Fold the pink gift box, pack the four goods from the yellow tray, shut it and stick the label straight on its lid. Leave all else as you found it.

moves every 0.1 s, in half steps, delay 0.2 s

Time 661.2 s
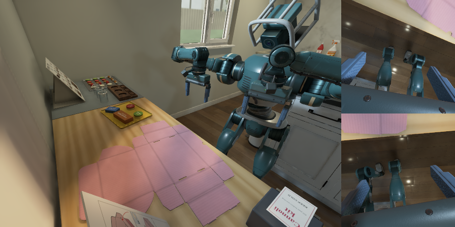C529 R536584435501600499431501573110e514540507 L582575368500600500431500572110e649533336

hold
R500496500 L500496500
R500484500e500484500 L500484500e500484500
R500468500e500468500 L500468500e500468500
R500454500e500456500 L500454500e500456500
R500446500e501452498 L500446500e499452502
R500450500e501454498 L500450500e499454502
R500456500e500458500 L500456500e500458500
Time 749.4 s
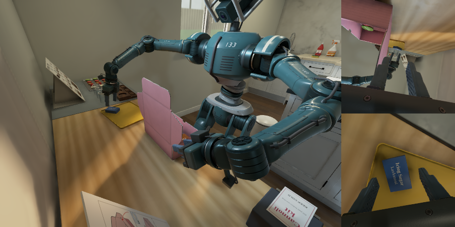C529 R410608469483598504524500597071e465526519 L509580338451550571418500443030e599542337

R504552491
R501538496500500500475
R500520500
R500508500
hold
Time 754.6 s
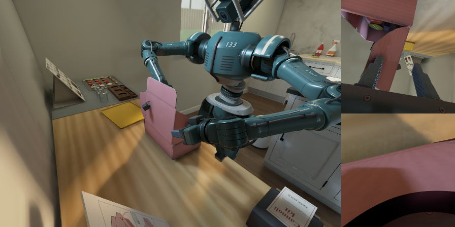C529 R487620408485598490443500582049e471530475 L509583362451550571418500443052e609544337

L470486534502502501484
L467488526
L466492521500500500471
L469496514500498500500
L473498509500498500478
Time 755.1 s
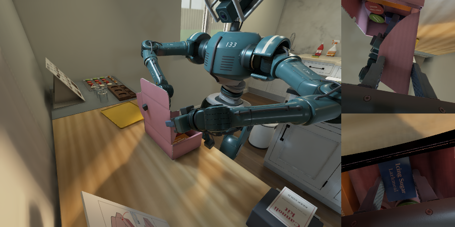C529 R487620408485598490443500582049e471530475 L503579371452550572417500444042e603543337

L482500502500502500500
L493500502500504500485
L498502499500504500500
L499502502500504500500
hold
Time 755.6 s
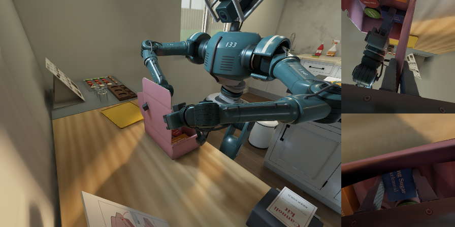C529 R487620408485598490443500582049e471530475 L498578373452550572417500445008e598543338

L499502502503502499500
hold
hold
R498500499500500500500
hold
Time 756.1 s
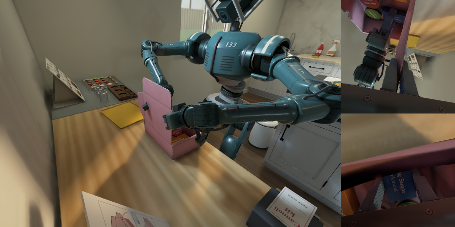C529 R487620408485598490443500582049e471530475 L498578373453550573416500446007e598544338

hold
hold
hold
R500502500500500500510
R500502500500500500506
hold
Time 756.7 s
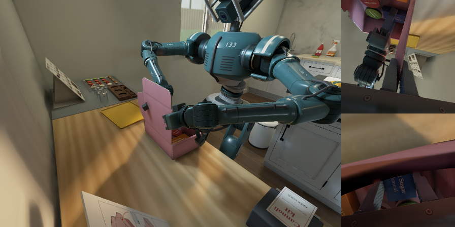C529 R487620408485598490443500582050e471530475 L498578373454550573416500446007e598544338

hold
R504488501
R510452508
R514418514497500501500
R512398519496500500500e490436539
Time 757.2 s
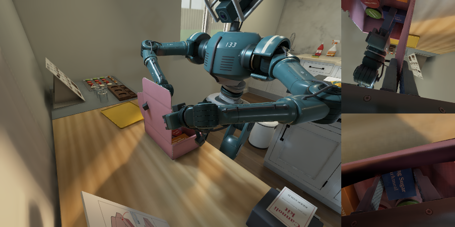C529 R488618408485598490443500582055e471530475 L498578373454550573416500446007e598544338

R503398527493500495489e488438555
R480408542488498487500e480454593
R459422557484498479484
R446430565481498476500
R443432566480498473490
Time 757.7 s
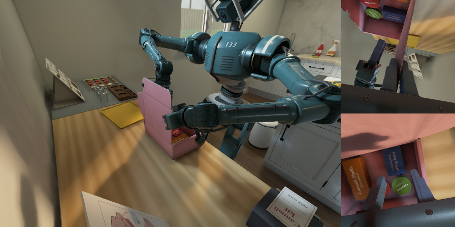C529 R487594416490598483443509582040e468516488 L498578373454550573416500446007e597544338

R443434566480496473500
R441436559480496473488
R431440542480496473500
R419448517480496473490
R412466478479496475500e495516490 L500502500
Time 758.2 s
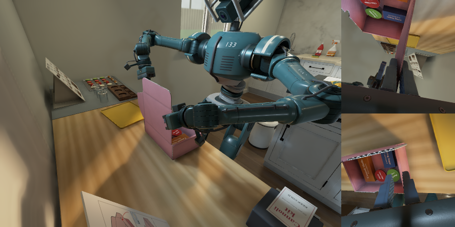C529 R473577432514593465447537576015e467518523 L498578373454550573416500446007e598544338

R428490447482498478494e487514450
R478522428488498487500
R524540436494498493500
R545530476
R546510515
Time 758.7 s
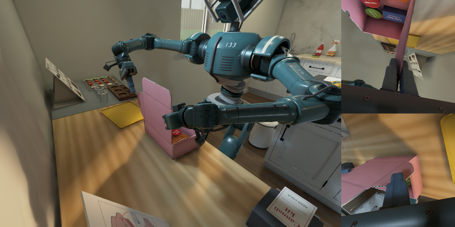C529 R459574422532582453454557568000e466523520 L498578373454550573416501446007e598544338

R547500528
R553500518
R558502500
R561504491e501488498 L499502497497494503500
R561510491 L509502505488494515500
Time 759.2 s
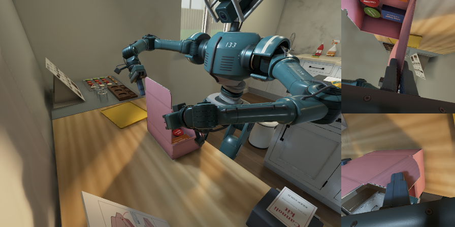C529 R471576424532582453454557568000e466525524 L498578373456549575414501449007e597544338

R556516498 L518504513481494527500
R550522504 L523508517478494530500
R540524507 L523510517477494532500
R534528511 L522512517477494532500
R529532513 L522514517477494532500
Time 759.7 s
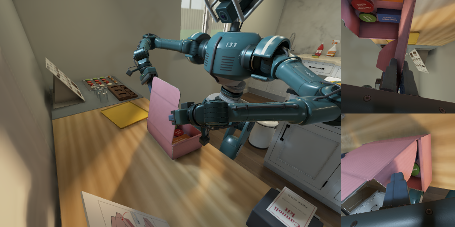C529 R484579424532582453454557568000e466523525 L503579376446549568417479449007e605545337

R525536514 L520516516477496532500
R524536511 L520518516477496532500
R522536510 L520520516477496532500
R519538511 L520522516477496532500
R516538508 L518524515480496531500
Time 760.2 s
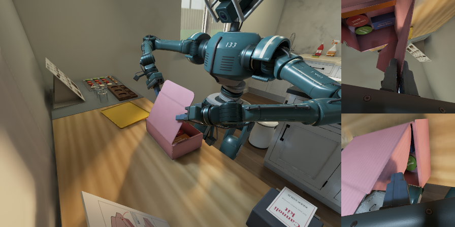C529 R491586428532582453454557568000e467526527 L509582381432544558428446456007e619546338

R510526514 L515522512483498528500
R493482529500502504500e511482534 L508514507490498515500
R484434541502504511500
R494404532504508518500
R517402511506510524500
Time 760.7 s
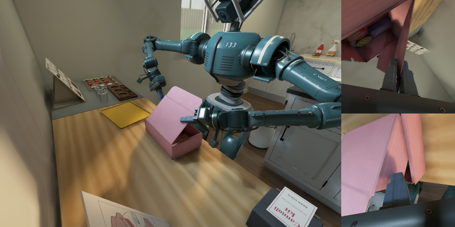C529 R492588433530583452453556568000e468527531 L513587383422536552442426465007e627550341

R536408484507510526500
R547428460507508522500
R557460434504504512500e489438400
R561486416e491452381
R564498409e496466375
